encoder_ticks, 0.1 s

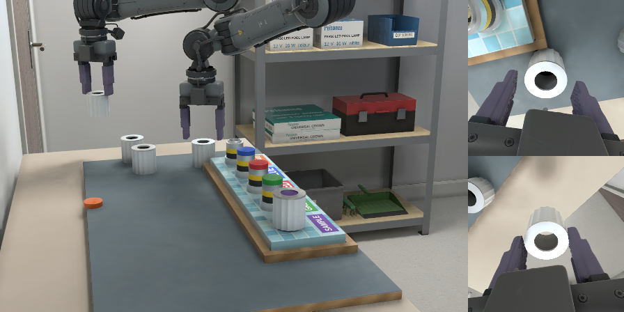R joints 6 1 20 84 -71 -92 -3, 422 -301 172, 0 0 -100, 81 -58 0, 54. L joints -8 -8 -62 74 42 -74 87, 193 -102 91, -1 0 -100, 91 -41 -1, 70. Torso joints 747. Base. Camera 467 1334 474, -23 -93 -29, -97 24 -1
2121,2059,2279,3006,1239,1006,2008,54,1961,1953,1346,2892,2521,1203,3038,70,747,0,0,2048

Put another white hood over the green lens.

2121,2060,2278,3006,1239,1006,2009,46,1970,1966,1336,2898,2484,1194,3083,70,748,0,0,2048
